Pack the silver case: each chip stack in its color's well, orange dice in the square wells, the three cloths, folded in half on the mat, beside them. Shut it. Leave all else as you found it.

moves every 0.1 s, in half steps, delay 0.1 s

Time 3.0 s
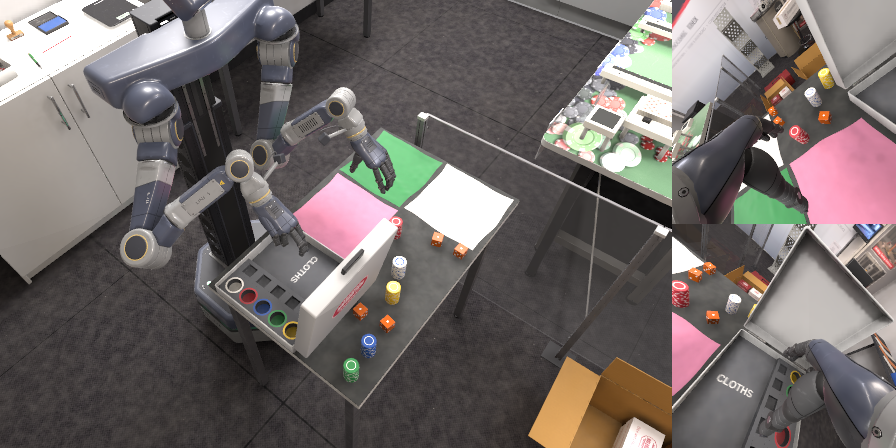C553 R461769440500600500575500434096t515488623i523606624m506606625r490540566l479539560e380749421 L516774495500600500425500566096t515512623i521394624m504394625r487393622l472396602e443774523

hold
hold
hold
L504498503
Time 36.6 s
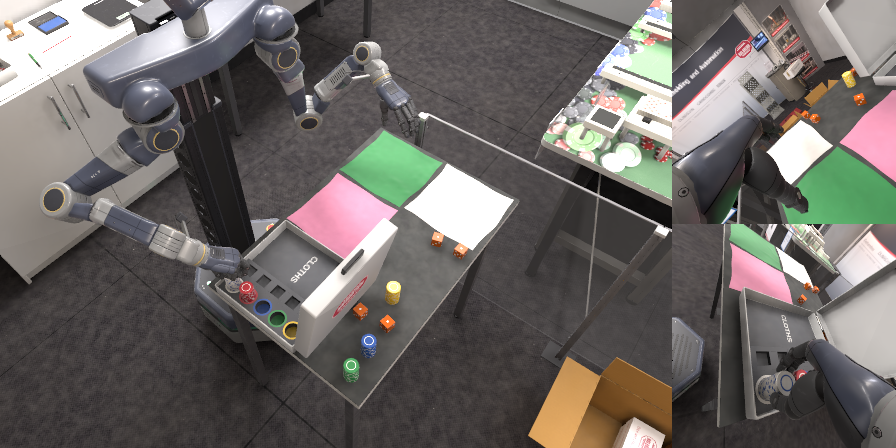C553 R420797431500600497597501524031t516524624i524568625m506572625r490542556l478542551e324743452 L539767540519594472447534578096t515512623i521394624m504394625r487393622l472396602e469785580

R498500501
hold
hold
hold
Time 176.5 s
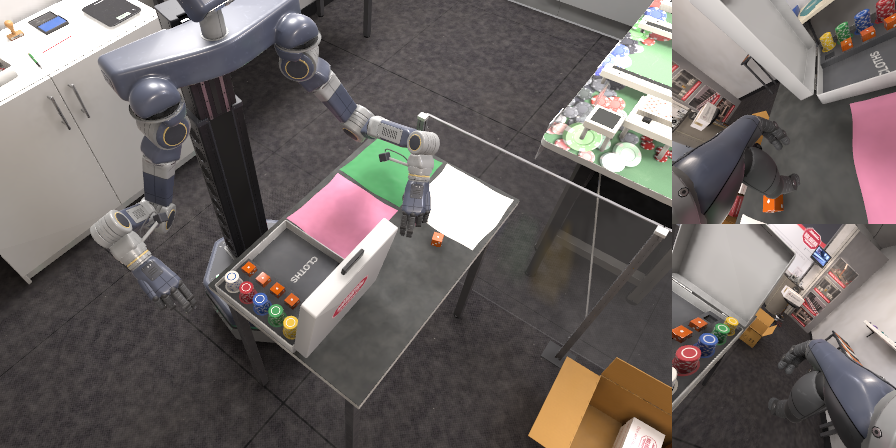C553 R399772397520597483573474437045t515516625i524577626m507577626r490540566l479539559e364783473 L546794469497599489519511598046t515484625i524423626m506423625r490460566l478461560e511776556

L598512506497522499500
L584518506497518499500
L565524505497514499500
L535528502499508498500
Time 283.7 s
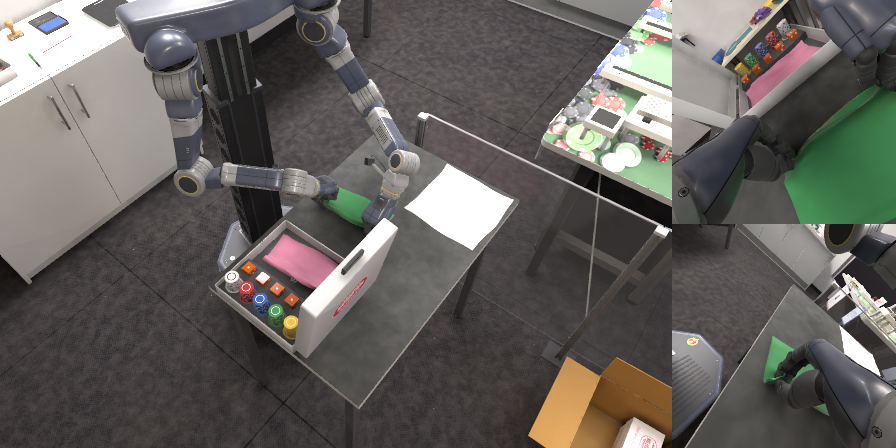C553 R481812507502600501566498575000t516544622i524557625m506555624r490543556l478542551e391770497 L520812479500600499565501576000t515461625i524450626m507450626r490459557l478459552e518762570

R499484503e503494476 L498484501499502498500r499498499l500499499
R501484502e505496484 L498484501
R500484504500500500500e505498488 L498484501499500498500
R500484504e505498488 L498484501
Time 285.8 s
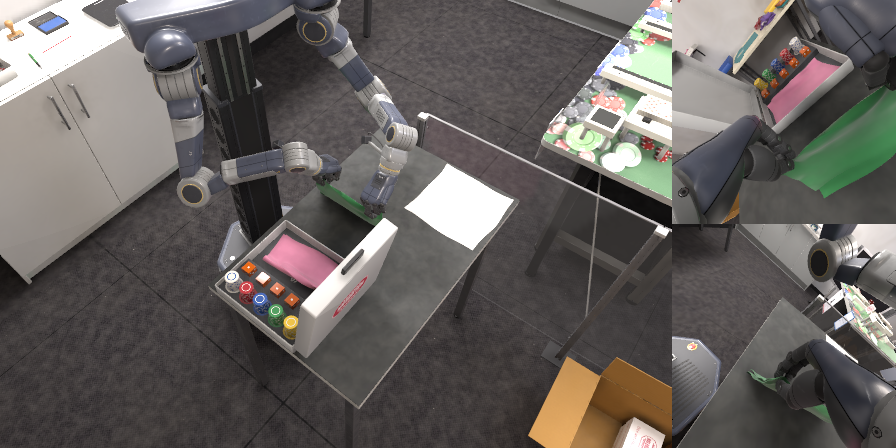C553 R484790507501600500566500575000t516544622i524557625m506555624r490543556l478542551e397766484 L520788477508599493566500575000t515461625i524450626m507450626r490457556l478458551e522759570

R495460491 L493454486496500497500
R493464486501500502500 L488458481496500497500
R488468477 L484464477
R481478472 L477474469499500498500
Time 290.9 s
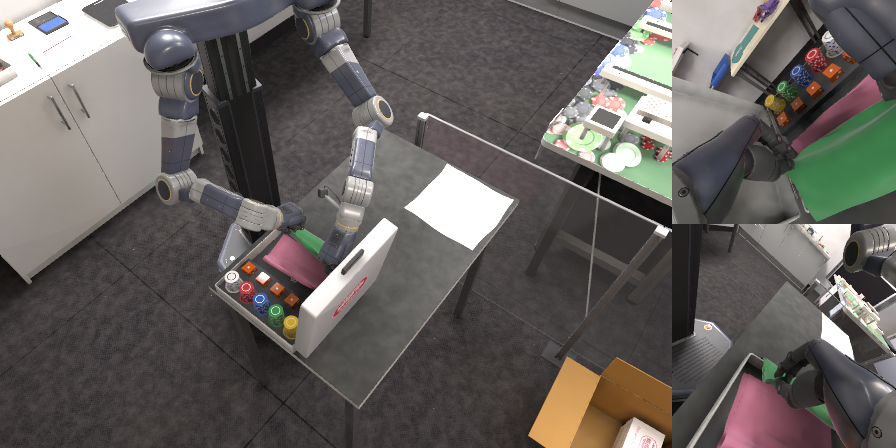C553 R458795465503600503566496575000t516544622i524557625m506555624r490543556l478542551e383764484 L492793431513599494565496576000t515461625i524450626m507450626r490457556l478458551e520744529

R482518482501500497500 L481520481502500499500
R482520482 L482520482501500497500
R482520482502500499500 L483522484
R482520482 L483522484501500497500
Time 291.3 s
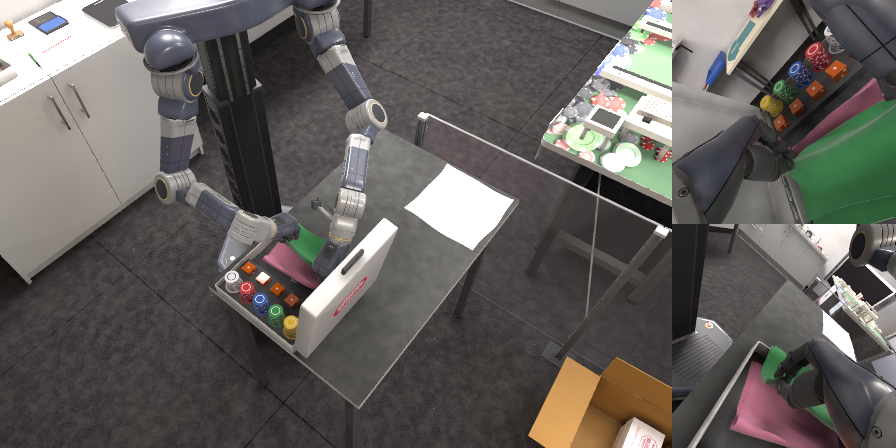C553 R455800461504600504566494575000t516544622i524557625m506555624r490543556l478542551e382764485 L488798427514599496565494576000t515461625i524450626m507450626r490457556l478458551e515742523

R482520482502500499500e491496491 L483522484
R483520484e491494491 L483524484
R483520484 L484524486500500500500
R486518487501500497500 L486520487
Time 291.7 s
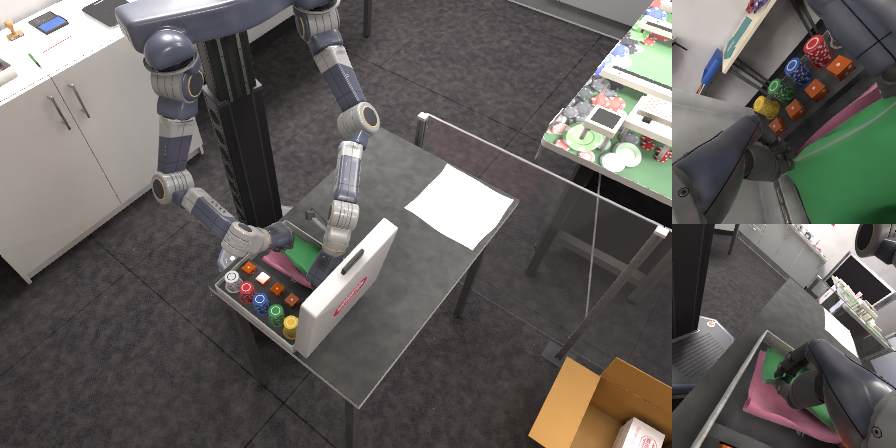C553 R451805456505600506565493575000t516544622i524557625m506555624r490543556l478542551e380764484 L484804422515599497565492576000t515461625i524450626m507450626r490457556l478458551e509740518

R488516490 L488516490501500497500
R492512493 L492512493
R495506494 L495508498
R497502499 L498504501
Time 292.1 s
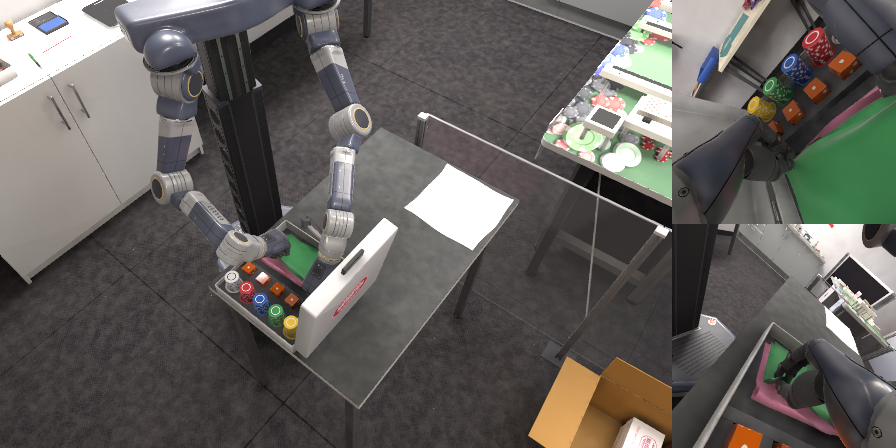C553 R448808453506600506566491575000t516544622i524557625m506555624r490543556l478542551e380763483 L482808420516599498565491576000t515461625i524450626m507450626r490457556l478458551e503738514

hold
hold
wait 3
R502498504 L503496505
hold
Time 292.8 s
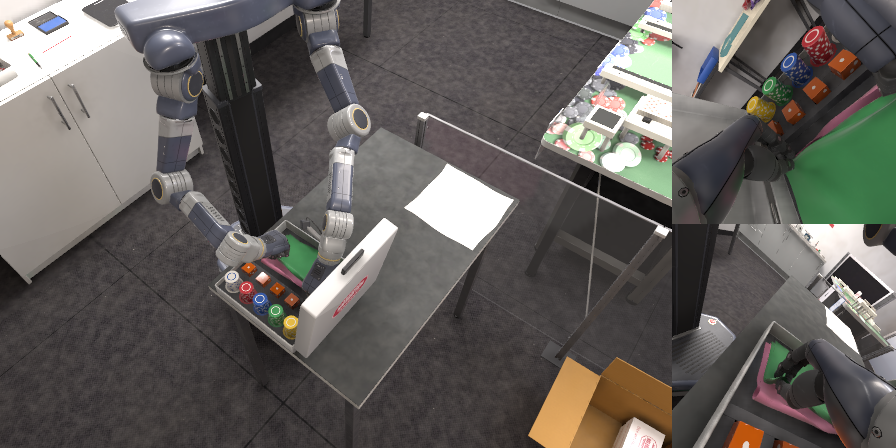C553 R448808453506600506565492575000t516544622i524557625m506555624r490543556l478542551e379763483 L482808419516599497565491576000t515461625i524450626m507450626r490457556l478458551e503738513

R502498504
hold
hold
Lm498511493
Rt501508497i498495498m500496498r500499502l500499501 Lt502482493i498506497m499506496r500501502l500501501
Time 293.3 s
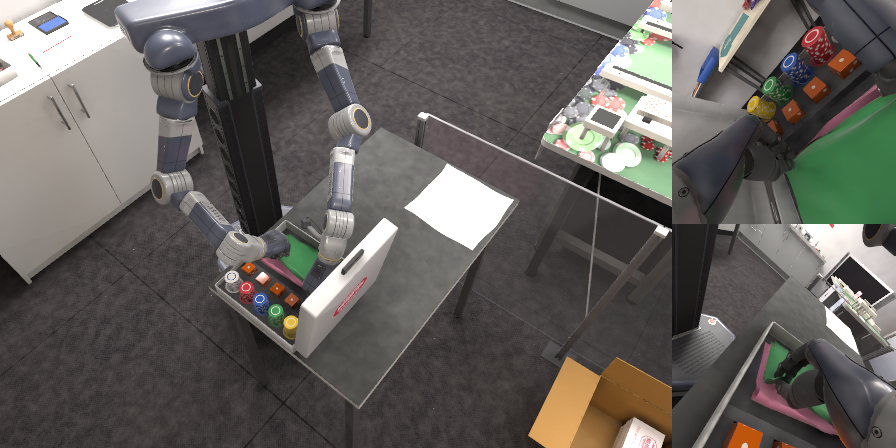C553 R448808453506600506565492575000t516544622i524557625m506555624r490543556l478542551e380763483 L482808420516599497565491576000t515461625i524450626m507450626r490457556l478458551e503738514

Rt500497500i499500499m500502500r500497504l501498506 Lt501496497i500496499m501496498r500502507l501502505
Rt499489502i500504500m500506501r500498508l501498505 Lt500507499i500491500m501488500r500502506l500501506
Rt499488503i501505501m500506502r500499505 Lt499509500i500487501m501488501l501501507
Rl500500502 Lt499510501i500491500m500491501r500500502
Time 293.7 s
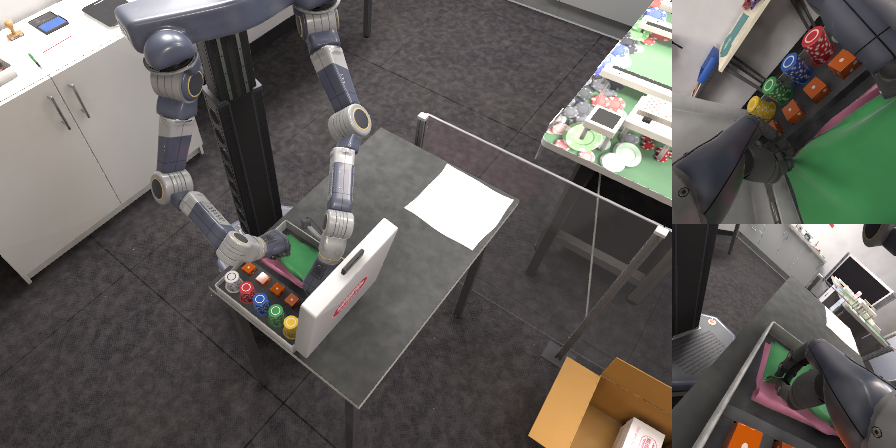C553 R448808453506600506565492575002t515541622i523558624m506557624r490541560l479539555e380763483 L482808420516599497565491576000t516460624i524445625m506446624r490459561l478460555e503738514

Rt500496501i500502501r500500502l500500502 Lt500504500i500497499m501497500r500500502l501501503
Li500501499r500500502
Rr500500502l500500502 Lm500501500r500500502
Ri500499500r500500502 Lr500500502
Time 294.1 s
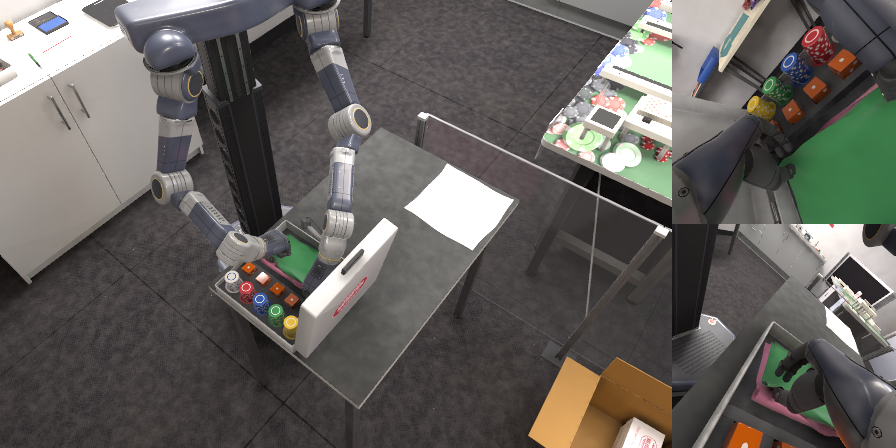C553 R448808453506600506565492575015t515532625i524562626m506561626r490541565l478539558e380763483 L482808420516599497565491576015t515468624i524438625m507438625r490460565l479461560e503738514

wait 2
R497498499498500501500 L499496503
R495496496497500504500 L497494499
R492494493496500505500 L494490496
R489492492494500505500 L491488496
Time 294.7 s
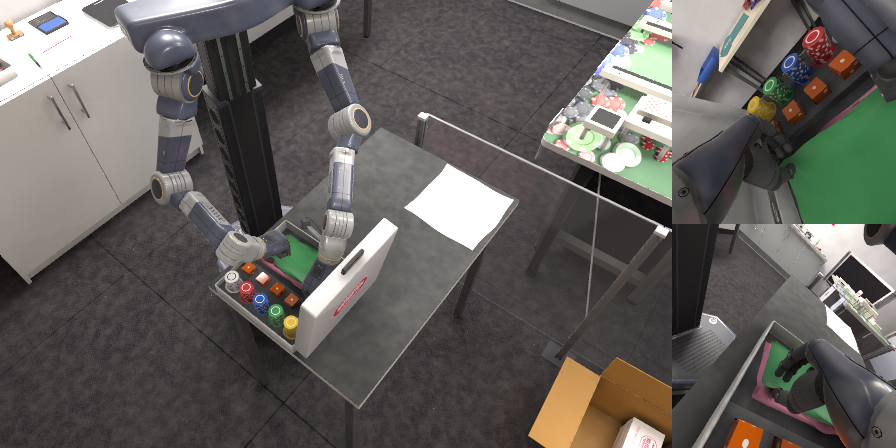C553 R448808453505600505566493575015t515532625i524561626m506562626r490541566l478539559e379763483 L482807419516599498565491576015t515468624i524438625m506438625r490460566l479461560e503737513

R488492490494500505500 L492486497
R488490490494500505500 L496484500
R491488491 L496482502
R491486491 L496482502
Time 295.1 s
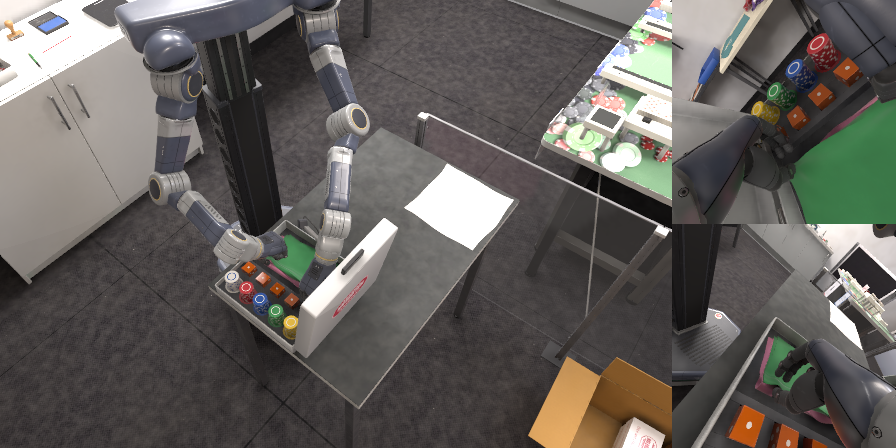C553 R445806450501600501566499575015t515532625i524561626m506562626r490541566l478539559e378762482 L480805418516599498565491576015t515468624i524438625m506438625r490460566l479461560e502736512

R492484493 L497484504
R494482496 L498482505
R497482499 L499482507
R498480501 L500482509
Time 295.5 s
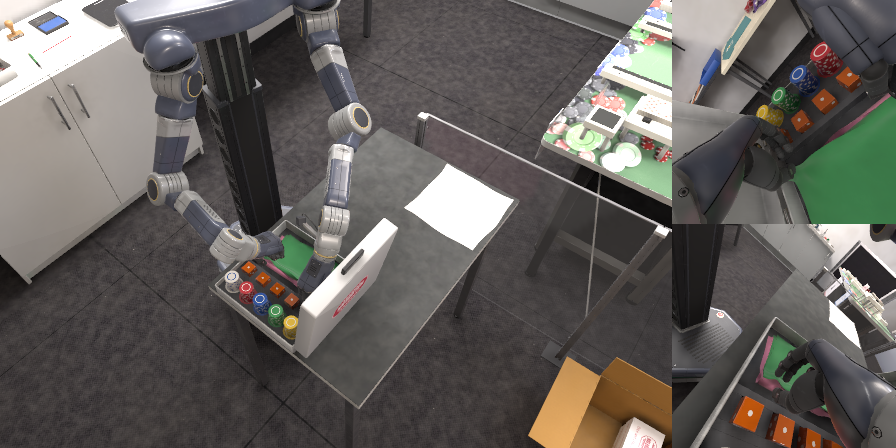C553 R443803448500600500566500575015t515532625i524561626m506562626r490541566l478539559e378761480 L479801418516599497565491576015t515468624i524438625m506438625r490460566l479461560e503736513

R499478503 L500484509e514496502
R499480503498500501500 L500484509
R501482502 L501484506
R501484502 L501486506
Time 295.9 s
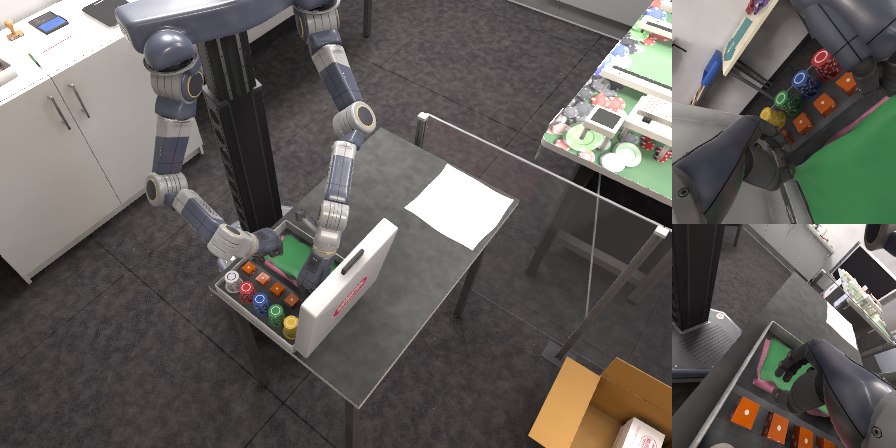C553 R443799448500600500566500575015t515532625i524561626m506562626r490541566l478539559e377761479 L479798419517599497565491576015t515468624i524438625m506438625r490460566l479461560e506736513

R501488502 L500490504
R499492503 L498492505
hold
hold
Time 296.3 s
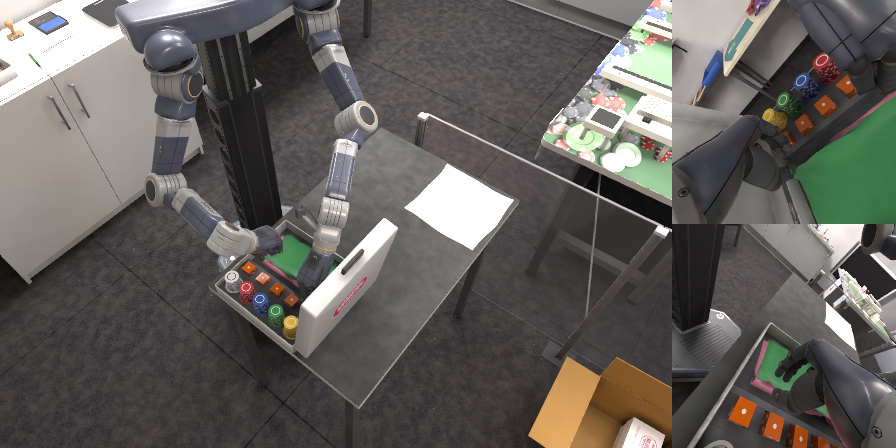C553 R443796447500600500566500575015t515532625i524561626m506562626r490541566l478539559e377761478 L479796420516599497565491576015t515468624i524438625m506438625r490460566l479461560e508736514

R502498504
hold
R503496505 L503496505
R507488519 L508488520
R517478536t500498500i500502500m500502500 L516478539t500502500i500499500m500498500
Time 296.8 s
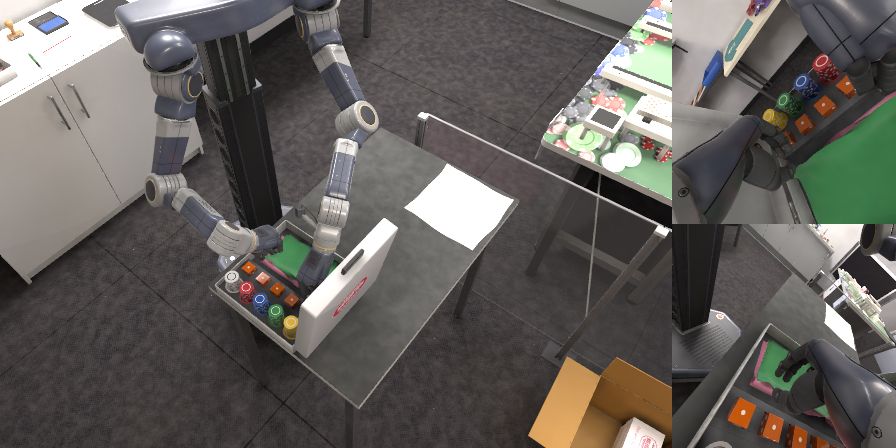C553 R443796448500600500566500575015t515532625i524561626m506562626r490541566l478539559e377761478 L479795420517599497565491576015t515468624i524438625m506438625r490460566l479461560e508736514

R533470560e506506512 L529474561499498503500
R546470576t500497500i500503500m500503500 L544474576t500504500i500496500m500495500
R547482579t500497500i500504500m500504500 L548482576500500504500i500496500
R547492577 L547492570501502506500t500504500i500495500m500496500
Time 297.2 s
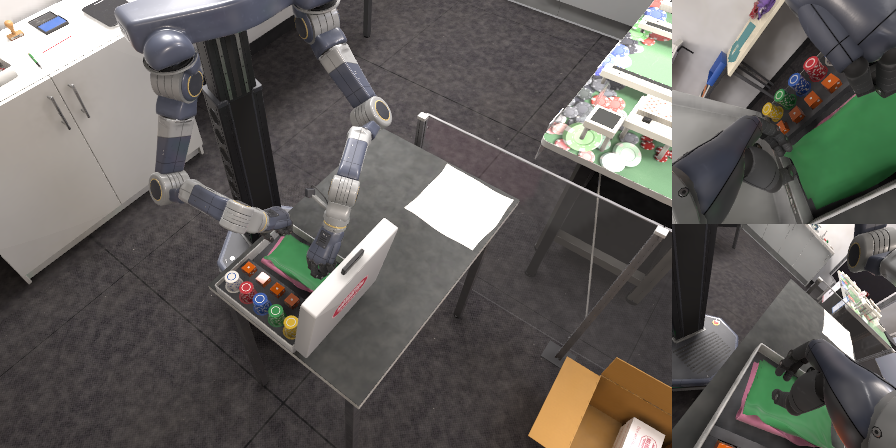C553 R451790461500600499566500575020t515529625i524564626m506564626r490541566l478539559e379763482 L487790434515599496564493576021t515471624i524436625m506435625r490460566l479461560e518742526

R546496571t500495500i500505500m500505500 L546498564t500504500i500496500m500496500e531524560
R544498567t500497500i500503500m500502500 L545500560502500504500t500505500i500496500m500496500e526520559
R544500567t501494500i500506500m500505500 L545500560501500506500t500505500i500495500m500495500
R545498569t501498500i500502500m500502500 L545500562t500505500
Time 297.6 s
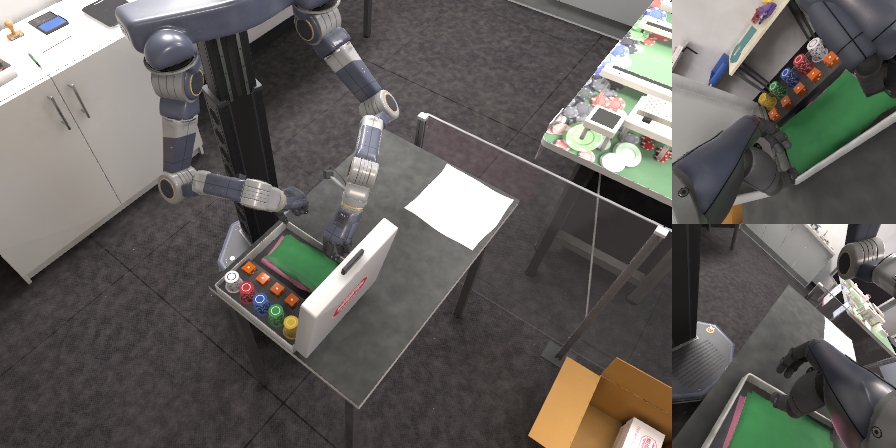C553 R461790477500600500566500575029t514525625i524569626m506569626r490541566l478539559e384766487 L497789448511599496565496576031t515476624i524430625m506430625r490460566l479461560e525749540

R543498570t500494500i500506500m500507500 L545498562500502504500t500505500i500495500m500495500
R545500569t500498500i500502500m500502500 L546498559500502504500t500504500i500496500
R551502568t500493500i500507500m500507500 L553502563500500504500t500505500i500495500m500495500
R561504570t500497500i500502500m500502500 L561504565500500504500e502512557
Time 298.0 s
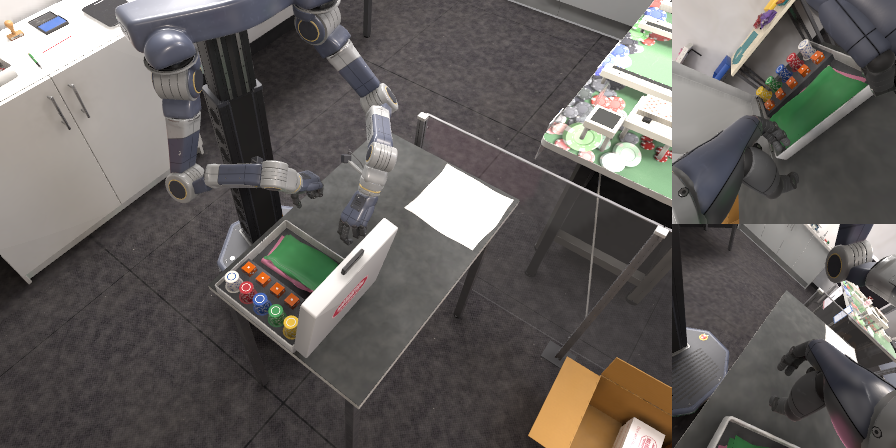C553 R472790492500600500566500575039t515520625i524574626m506574626r490541566l478539559e388767489 L507789461508600495566499575042t515481624i524424625m506425625r490460566l479461560e526754554

R570508565t500494500i500506500m500506500 L570508561502502504500t500505500i500496500m500496500e508506550
R576510560502502499500t500498500i500502500m500502500 L576512555502502504500i500497500m500497500e507502539
R578512552t500496500i500504500m500504500 L582514550504502503500
R583514547501502497500 L583514547504502503500t500502500i500498500m500498500
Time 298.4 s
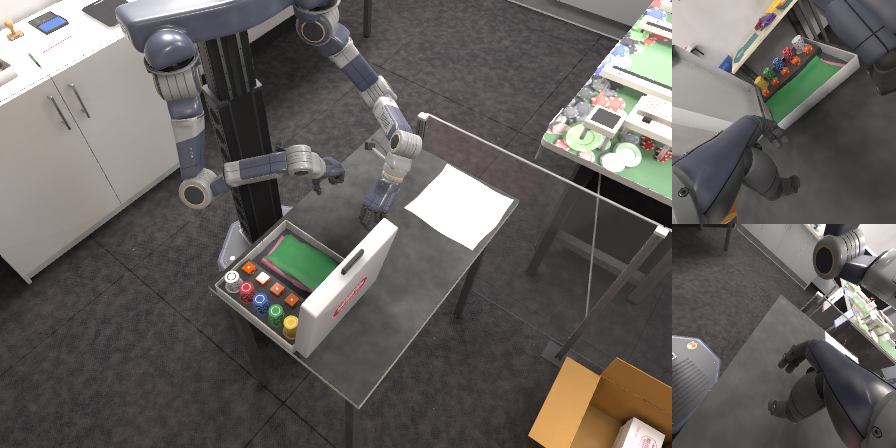C553 R488792507499600500566501575049t515515625i524579626m506579626r490541566l478539559e399765481 L523792475504600495566501575051t515486624i524420625m506420625r490460566l479461560e526757567

R585516546t500497500 L583514547504502503500
R585516546501502497500t500497500i500502500m500502500 L583514547t500502500i500498500m500498500
R585514546501504497500e580470493 L582514546503502501500
R583514547t500498500i500502500m500502500e580468502 L582516546504502503500t500502500i500498500m500498500
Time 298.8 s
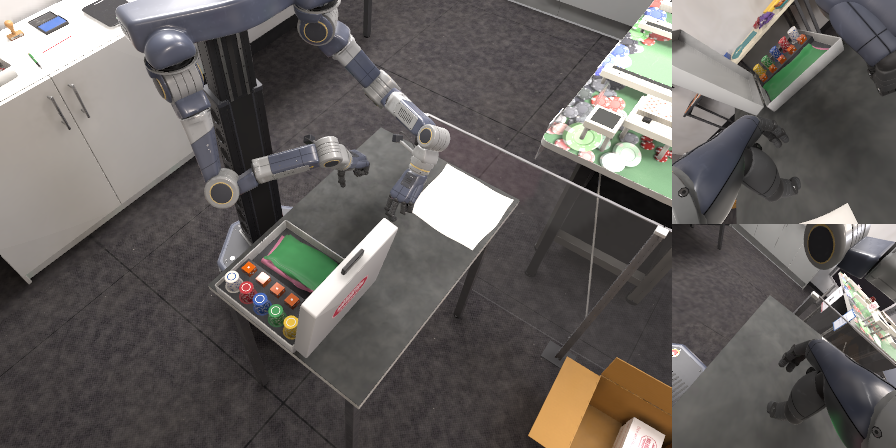C553 R507795518499600501567500574055t515512625i524582626m506582626r490541566l478539559e416759476 L542795485503600497567500574055t515488624i524418625m506418625r490460566l479461560e529755572

R584514545500502496500e581468512 L584516545
R583514543t500499500i500502500e579466522 L581514544501502502500
R574512539501504497500 L570512540i500499500m500499500
R561510531t500499500m500501500 L558510533503500501500t501501500
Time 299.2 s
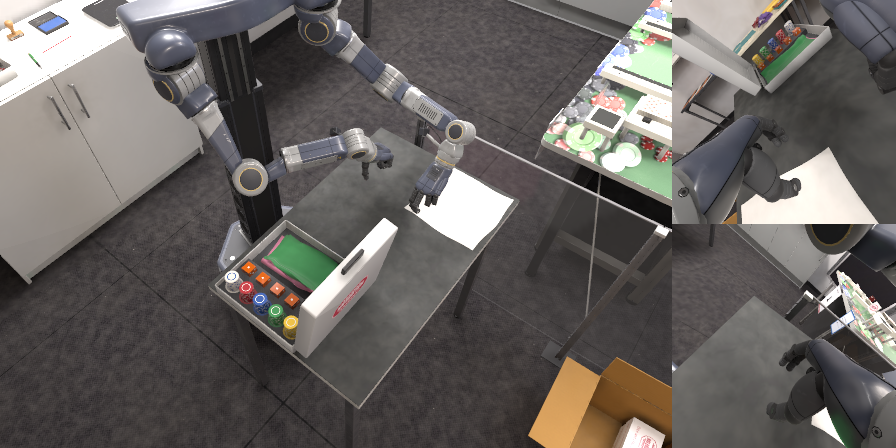C553 R525799528500600501568500574058t515510625i524584626m506583626r490541566l478539559e435751479 L561799495500600498569501573058t514490624i524417625m506417625r490460566l479461560e534750573

R543506523 L542506525
R531502516 L529502517
R515502508 L513500507
L501498502500502500500
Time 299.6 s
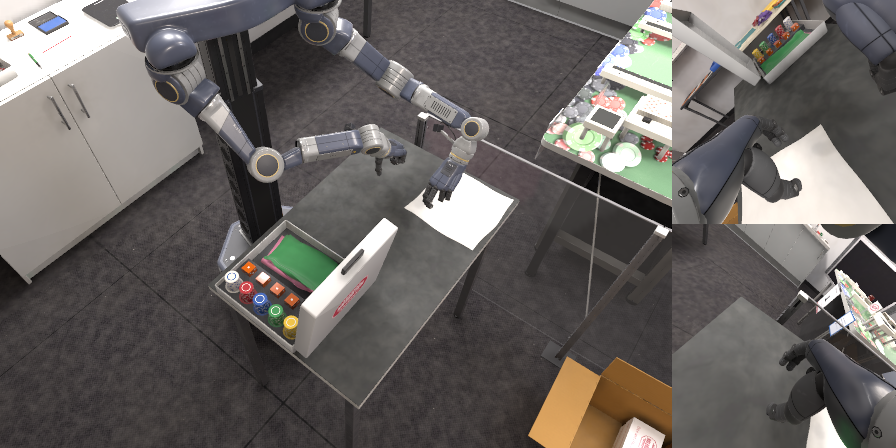C553 R535801534500600501569499573059t515510625i524584626m506584626r490541566l478539559e445746486 L570801500499600499568501573059t515490624i524416625m506416625r490460566l479461560e538746572

hold
hold
hold
hold
R495498498 L496500500
